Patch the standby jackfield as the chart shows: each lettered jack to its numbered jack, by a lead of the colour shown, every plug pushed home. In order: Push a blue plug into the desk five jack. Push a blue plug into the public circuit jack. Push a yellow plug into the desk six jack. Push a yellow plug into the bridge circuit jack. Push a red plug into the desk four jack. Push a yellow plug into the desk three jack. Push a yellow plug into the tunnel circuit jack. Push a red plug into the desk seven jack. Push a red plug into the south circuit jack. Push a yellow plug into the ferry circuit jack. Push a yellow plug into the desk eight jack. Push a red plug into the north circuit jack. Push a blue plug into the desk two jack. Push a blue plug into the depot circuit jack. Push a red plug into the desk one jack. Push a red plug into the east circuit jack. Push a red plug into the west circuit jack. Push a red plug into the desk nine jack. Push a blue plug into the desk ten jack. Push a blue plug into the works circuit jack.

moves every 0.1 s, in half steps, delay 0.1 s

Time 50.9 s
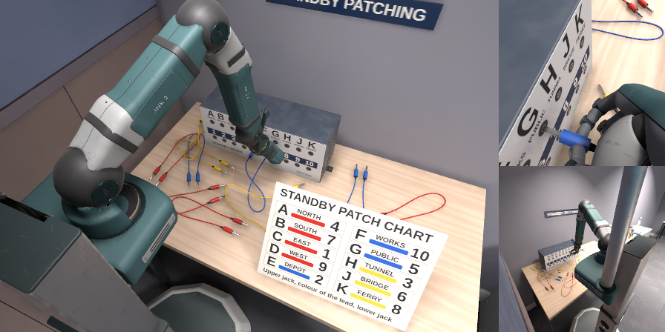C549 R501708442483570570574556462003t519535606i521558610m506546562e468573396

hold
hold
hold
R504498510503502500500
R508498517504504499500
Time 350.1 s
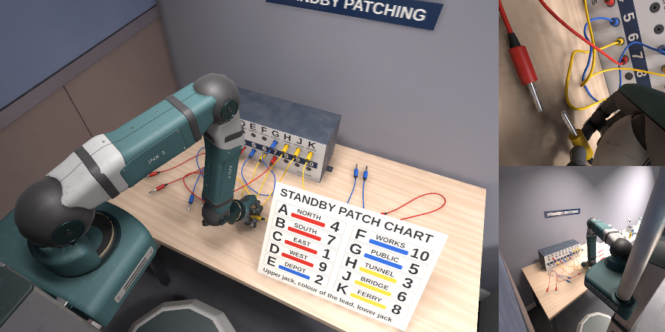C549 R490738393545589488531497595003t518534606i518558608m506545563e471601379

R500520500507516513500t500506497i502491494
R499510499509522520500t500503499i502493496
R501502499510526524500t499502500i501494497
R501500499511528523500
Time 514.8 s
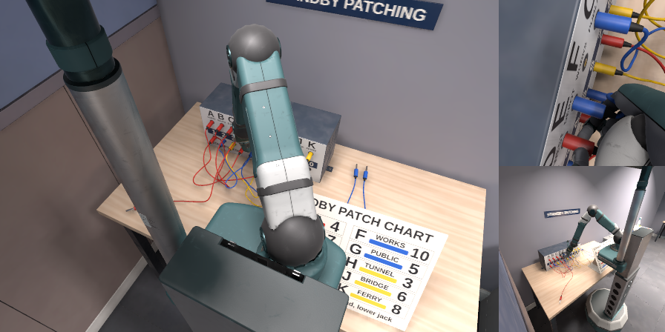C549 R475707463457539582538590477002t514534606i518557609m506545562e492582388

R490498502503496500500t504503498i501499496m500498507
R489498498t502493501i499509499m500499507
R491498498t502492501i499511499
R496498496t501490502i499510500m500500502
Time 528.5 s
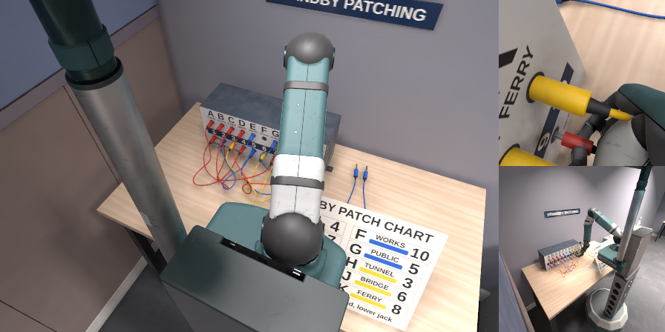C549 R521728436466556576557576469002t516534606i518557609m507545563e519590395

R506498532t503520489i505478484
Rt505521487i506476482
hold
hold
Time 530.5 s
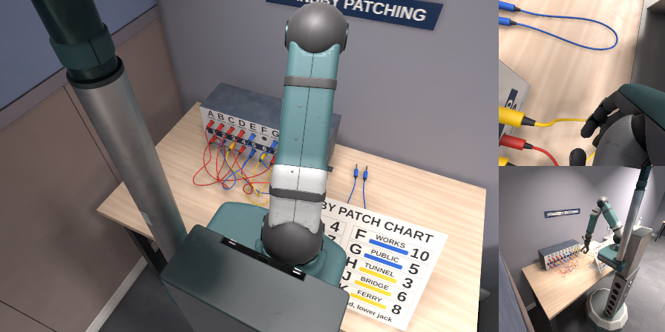C549 R522708415465576555550565443011t517529606i517566607m506544574e517568374

R505478486489502503500
hold
hold
R500500500
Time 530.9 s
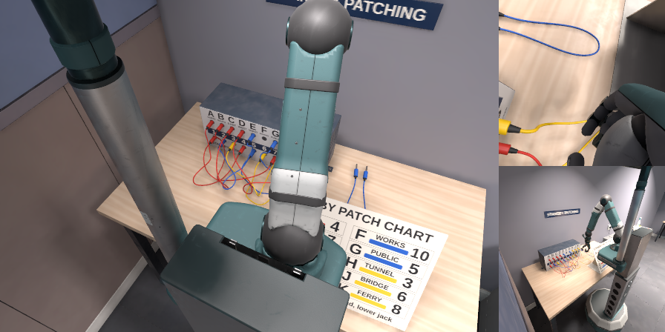C549 R522704412464579550548561438014t517527606i517568608m506544574e517564368

R504500498t499493501i499506500
R527500497507494498500
R554500494517488493500
R589500488523480486500t500498500
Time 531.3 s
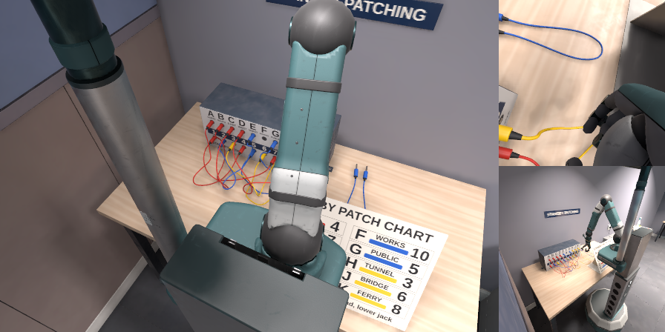C549 R526704412464578552551563441023t516521607i516573608m506544574e518564368

R615502485529472477500
R628506489527466467500
R629514497523462459500
R619534521519454455500
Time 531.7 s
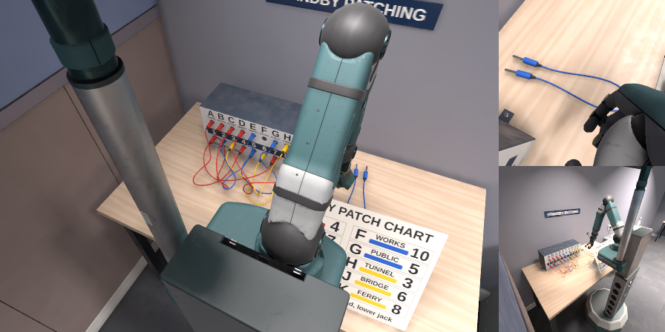C549 R549705411465574558573560467024t516520607i516574608m506544574e529565365

R609556544512450451500
R601568558506448452500
R594570563503450449500
R587568562502452448500
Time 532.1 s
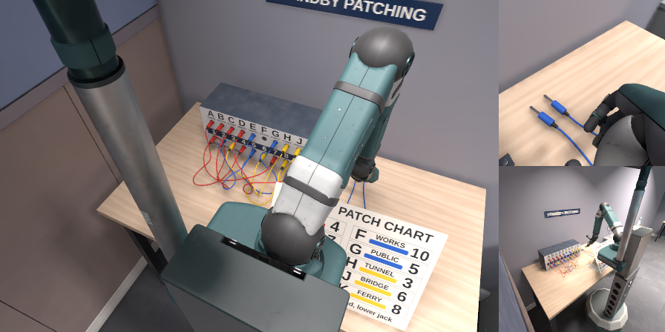C549 R571717421471581551594533503024t516520607i516574608m506544574e545579373

R581566559500454449500
R566554549498464458500
R547538534498476469500
R526518518499488483500
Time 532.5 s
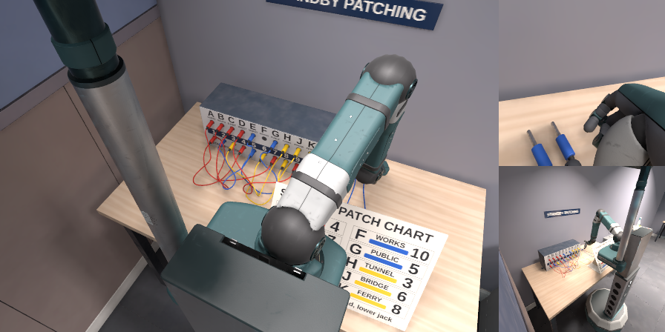C549 R587730432484589543595501532024t516520607i516574608m506544574e555597382

R510506507501496493500
hold
hold
R506494484509512505500t500502500i500499500
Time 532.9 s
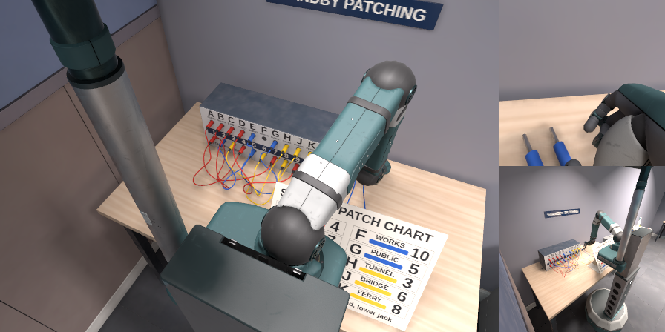C549 R589731434488590542594496535024t516520607i516574608m506544574e557601383

R515492468519524509500t500504499i500496499m500500499
R524498465524528506500t500503500i500497500m500500501
R530508470524526503500t501505498i501495498m500500499
R520510483516516501500t500499500i500499500m500500501
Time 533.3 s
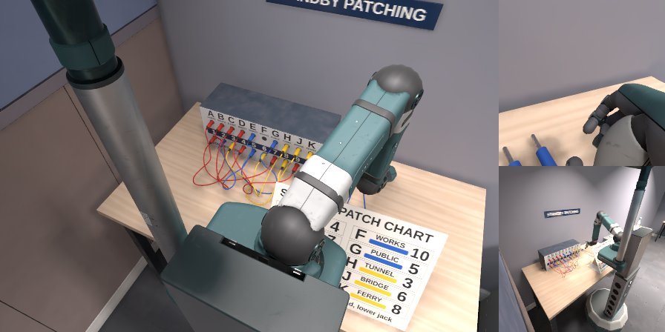C549 R593730429492583556598497519020t517523606i517571608m506544574e559602381

Rt500502499i500496499m500500499
R501500499t500498501i500501501m500500501
R500500497500500500500
R499502501
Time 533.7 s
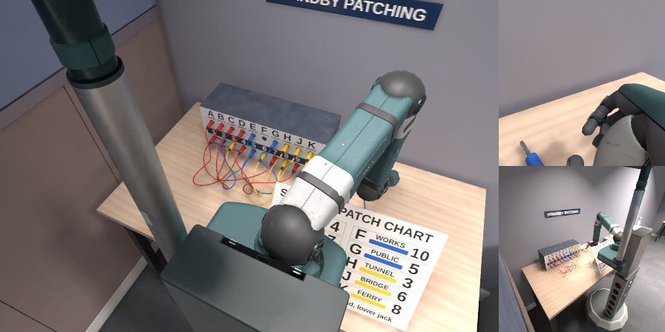C549 R594731427494580560599496515017t517524606i517569607m506544574e562605381

R488510522500496500500
R477520541500490500500
R474530547500490500500
R478538539500492500500
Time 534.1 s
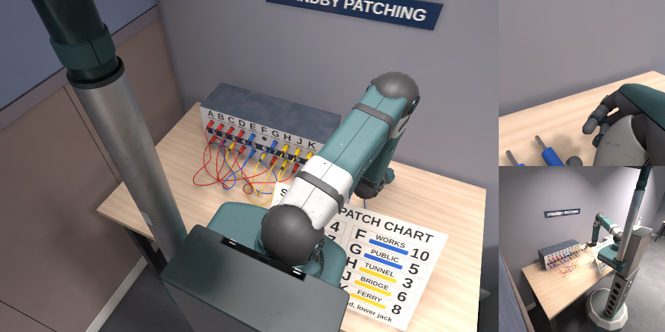C549 R591734433491580560598496519019t517523607i517570608m506544575e560607383

R487538523500494500500
R493532507
R499518501
hold
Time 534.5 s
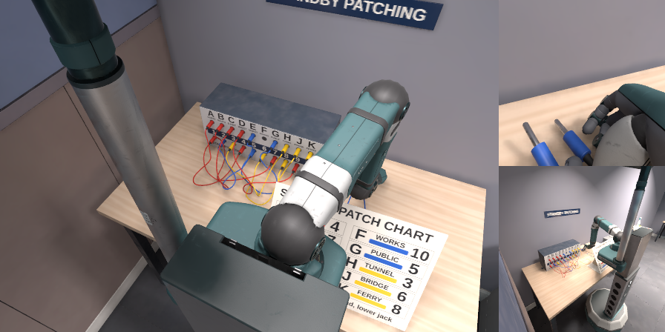C549 R589741437489580559597496522019t518523606i517570608m506544575e559615387

hold
hold
Rt498500500
hold
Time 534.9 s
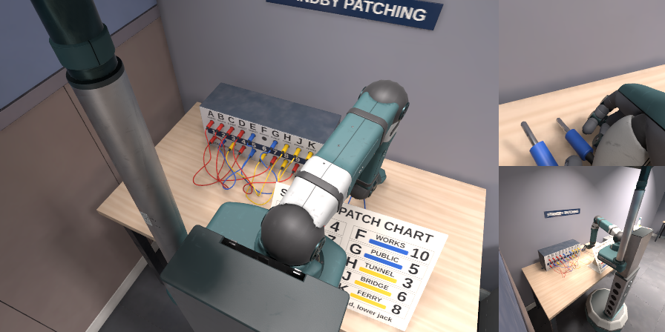C549 R588741437489580559597497522019t518523606i517570608m506544575e559615387

Rt499505500i500495500
R504506496
hold
Rt500504500i501495500
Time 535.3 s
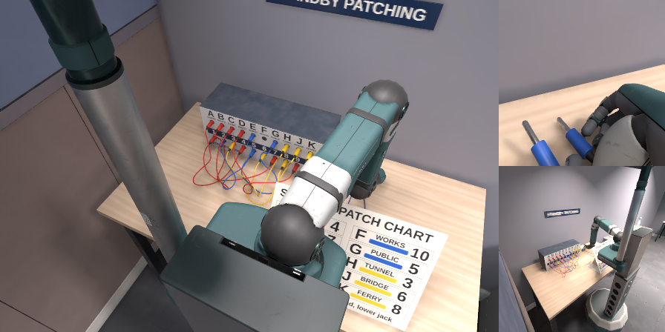C549 R588741437489580559597497522015t518525607i517566608m506544575e559615388

Ri501495500
Rt499504500i500495500
Rt498499500i500495500
Ri500495500
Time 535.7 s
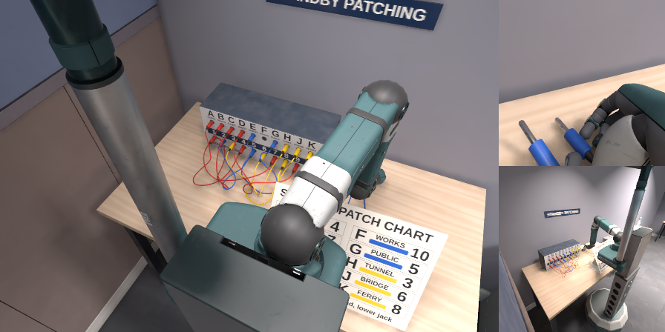C549 R588741437489580559597497522011t519526607i518561608m506544575e559615388

Ri501495500
Ri500495500
Ri501495500
Ri500495500
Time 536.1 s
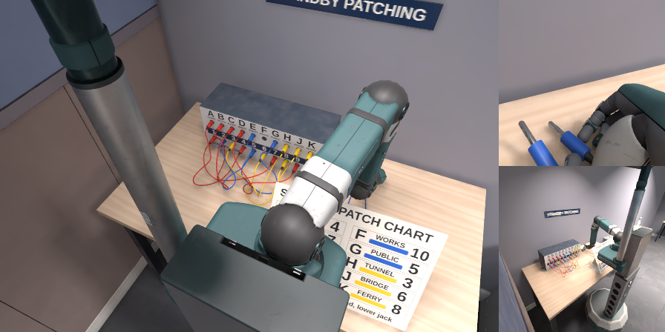C549 R588741437489580559597497522010t519525607i518556608m506544574e559615387

Rt498502499i500498499
Rt499505499i501497498m500500498
Rt499508498i501495496m500500497
Rm500500497
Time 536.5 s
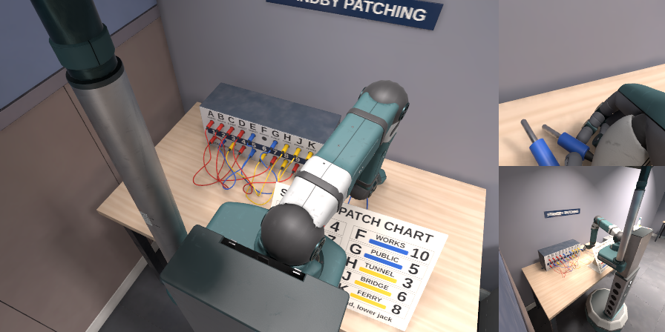C549 R588742437489580559597497522007t519527607i519554608m506544574e559615387

Rt499506498i501494497m500500497
Rm500500497
Ri502492496m500500497
Rt499504498m500500497
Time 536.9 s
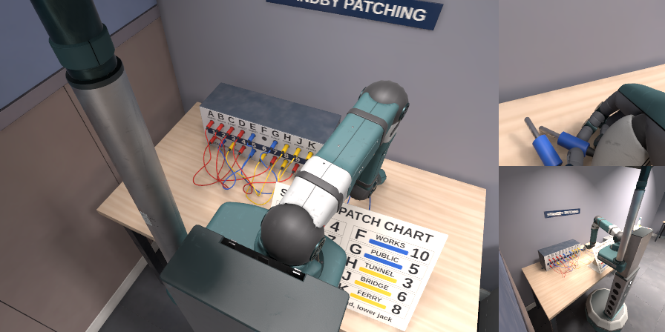C549 R588742437489580559597497522004t519531606i519555609m506544570e559615387

hold
Rm500500497
hold
Rt498504498i500490495m500500497
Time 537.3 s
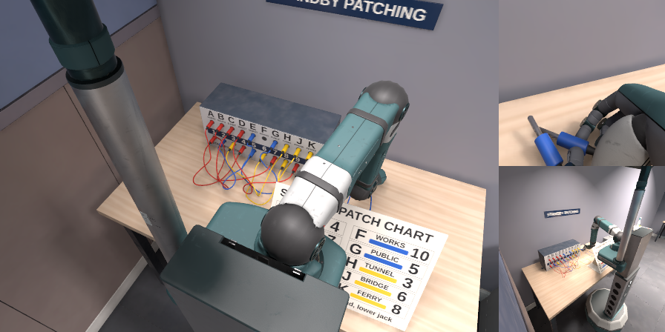C549 R589742437489580559597497522003t520532606i520556610m506544567e559615387

hold
hold
Rm500501498
Rm500501499
R501502499t499502498i501495496m500500502
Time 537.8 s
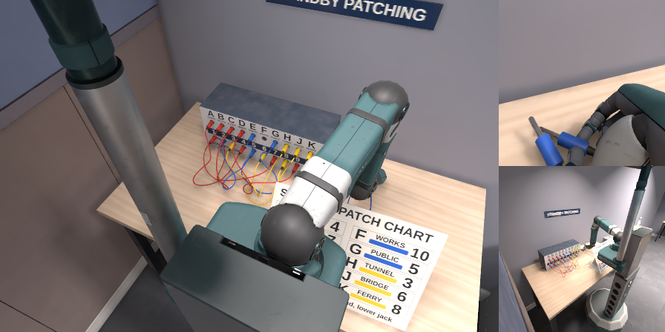C549 R589741437489580559597496522003t519532607i518556610m506544563e559615387

R501500499t498499499i500503498m500499504
Rt498498500i499508498m500499509
R500498500t498497500i499507498m500500505
R499498504i500506499m500500503
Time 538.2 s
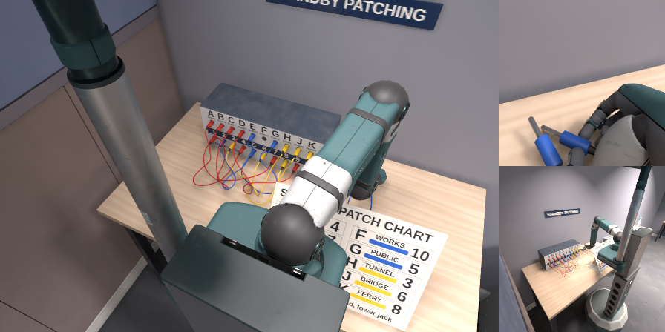C549 R589741437489580559597496522006t518531606i518561608m506543569e559615387

R497498506i500502500m500500502
R496500507500498500500m500500502
R496502507m500500504
R499504504
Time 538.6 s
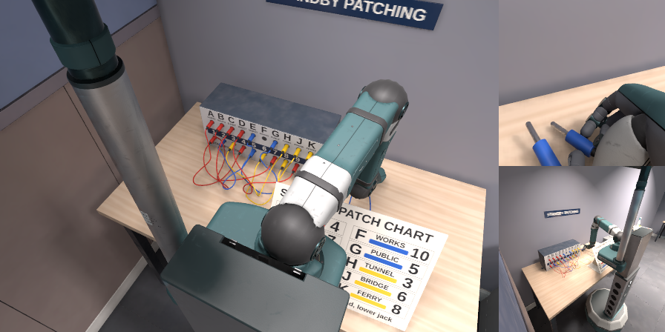C549 R588741438489580559597497523010t517529606i518565608m506543572e559615388

R500506500m500500502
R500504500
hold
hold
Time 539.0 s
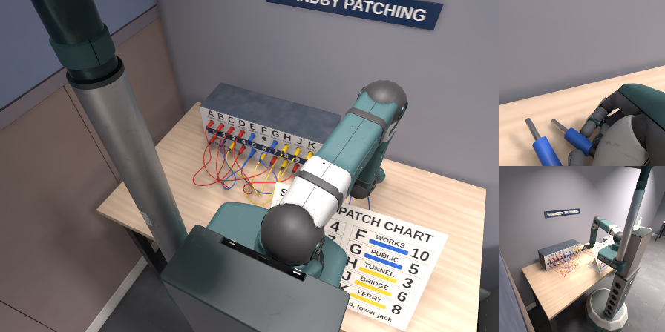C549 R588742439489580559597497523010t518529606i518565608m506543574e558615388

Rt500500501
Ri500499500
Rt500504501i500495500
Rt500505500
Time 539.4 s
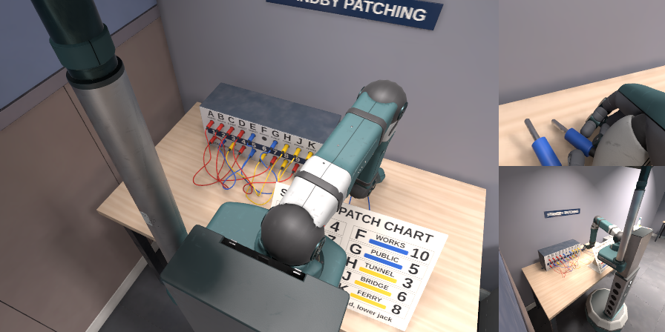C549 R588741439488580559597497523009t518530606i518564608m506543574e558615388

Ri501495500
Rt499501500i500499500
Rt500501498i501497498m500500499
Rt500504497i501494496m500500497
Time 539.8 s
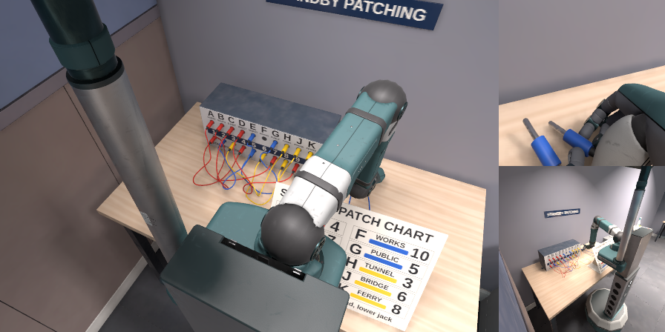C549 R588741439488580559597497523005t518532607i518561609m506543574e558615388

Rt500507497i501492496
Rm500500497
Rm500500497
Ri501493497m500500497
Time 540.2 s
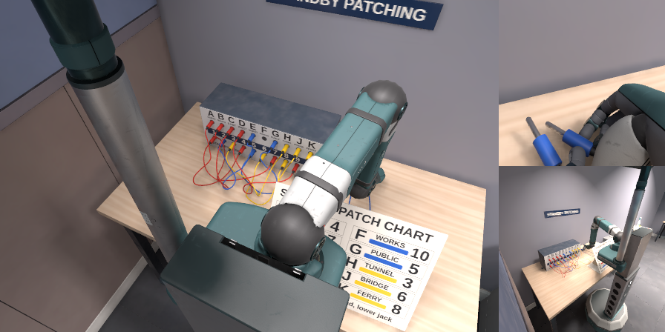C549 R588742439489580559597497523004t518533606i518559607m506543571e558616388

Rt500507497m500500497
Rt500506498i501494497m500500497
Rt500503499i501496498m500500497
Ri501496499m500500497
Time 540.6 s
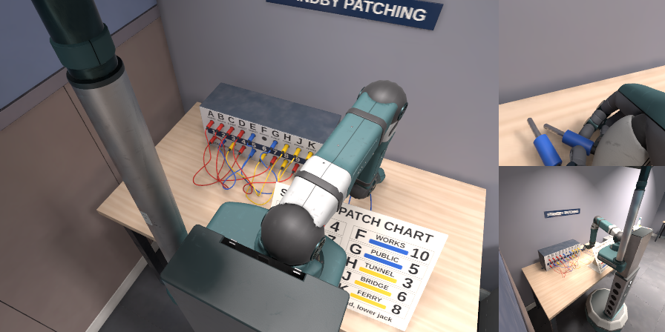C549 R588742439489580559597497523003t518534605i518559608m506544567e558616388

Rt500505498i501494497m500501498
Rt501509496i502490495
R500488500t501512495i503487493m500501499
R500468500t501510496i502489494m500501498
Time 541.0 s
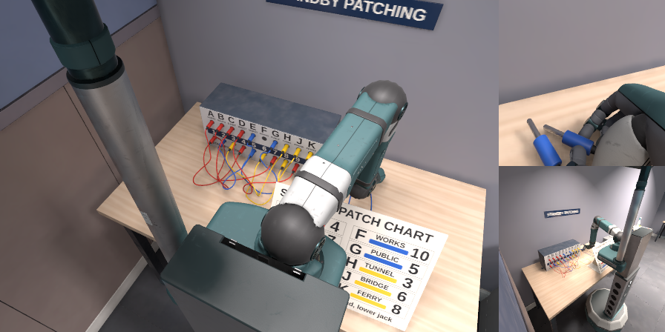C549 R588742438489580559597497523003t518534605i519559608m506544565e558616388

R490450493499504507500
R475440480498508517500
R454446464494516530500t502511495i501489493
R432464450492524544500t502513494i502487492
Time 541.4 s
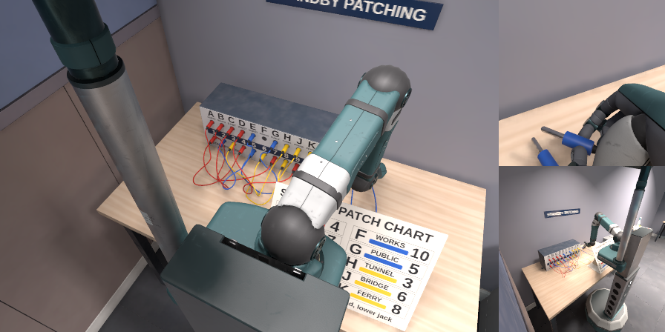C549 R584731436485579559598505519003t517534606i518558608m506545563e556605386

R418476439490530550500t502515492i503485490
R413478435486534552500t503517491i500483489
R412478434481536551500t505519488i496483488
R409476434478538548500t507521487i502481487
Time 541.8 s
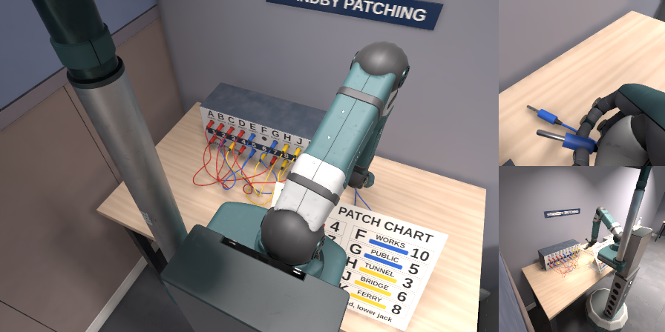C549 R567725422470576558591540494002t514535606i520558607m506545563e549590381

R407482445479534541500
R403490464483530533500
R408502492493520523500
R415514520502508513500
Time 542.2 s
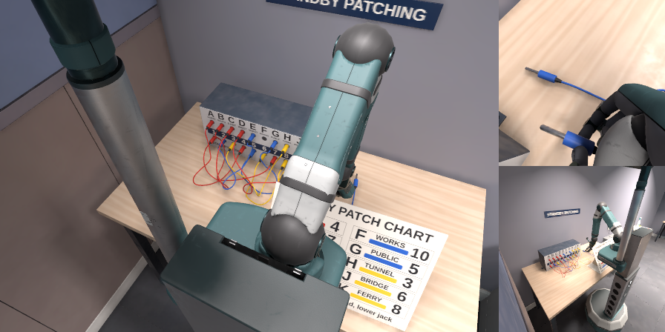C549 R547722412464573558573561468002t516535606i518558608m506545563e539579379

R425520535507502507500t505519488i504482488
R435518539512500505500t504516491i503485491m500500499
R445516534513500504500t505518489i504483489
R455514529511500502500t505520488i504481488
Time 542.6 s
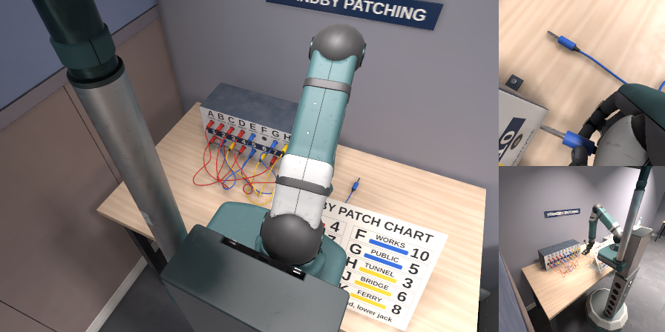C549 R533725419462568563569566471002t516535606i519558608m506545562e530583386

R468510520t503519489i503482488
R485504508504500501500t502515492i503485491
Rt502511495i502489494
Rt502510495
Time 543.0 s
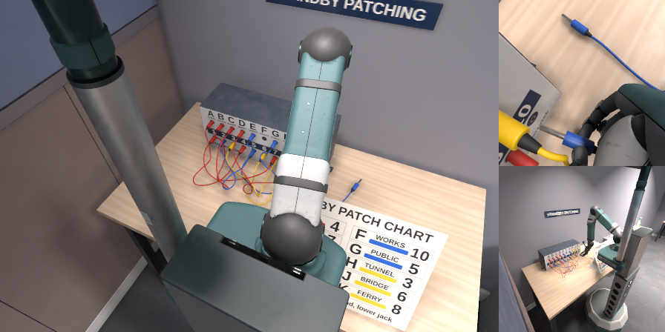C549 R528727423461564566568568474002t516535606i519558608m506545562e525586390

Rt503510495
hold
hold
R500500503499502501500
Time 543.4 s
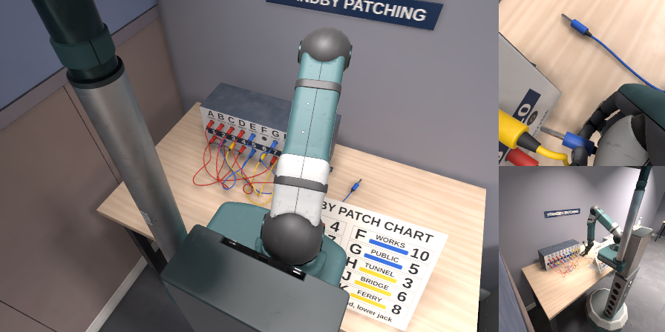C549 R528727423461564566568568474002t516534606i518558608m506545562e525586390

R500500506497506503500
R502502507499508504500
R502502504499508504500
R502502507499508504500
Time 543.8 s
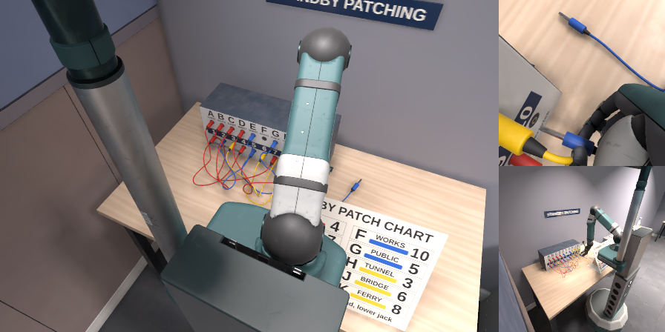C549 R528727424463564567566569470002t516534606i518558608m506545562e525586390

R502502507499510504500
R502504507499510504500
R502502507499508504500
R502500504497506503500
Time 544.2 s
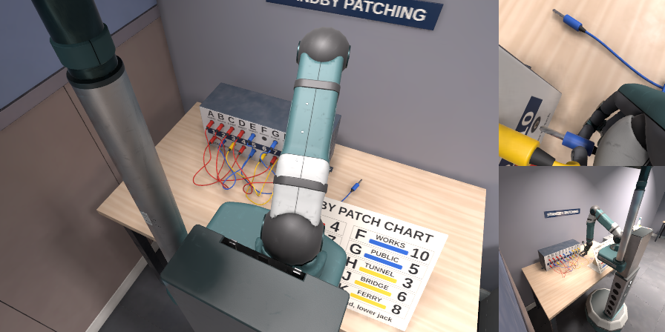C549 R528728425465564569561571465002t516534606i518558608m506545562e524587391

R501500501
R502500504
R505500510
R506500511
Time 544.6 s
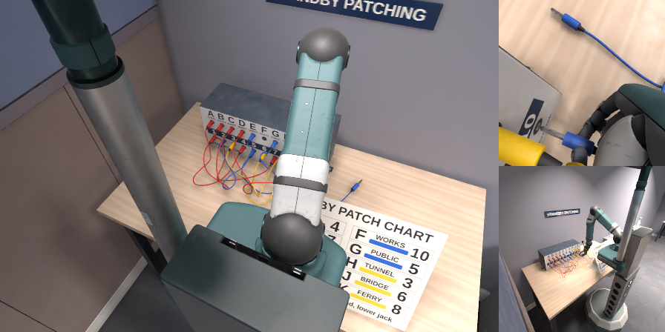C549 R528728426466564569560571463002t516534606i518558608m506545562e524587391

R506500511
R506500508
hold
hold
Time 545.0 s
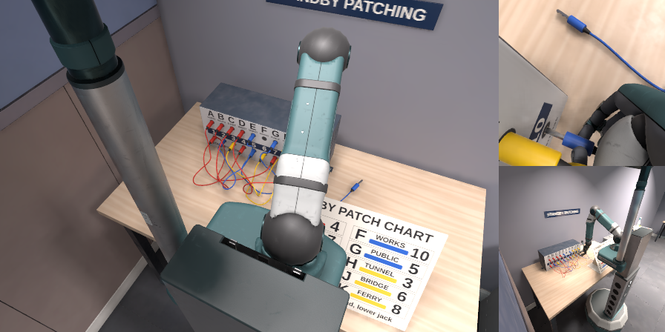C549 R530728428466564569560571463002t516534606i518558608m506545562e525587391

R500500503t503513493i503487492m500500501
R502500510503500500500t503516491i503484490
R505500518504502498500t504518490i504483489
R508498521506504500500t504520488i504481487
R510498525507504498500t505522487i505479485
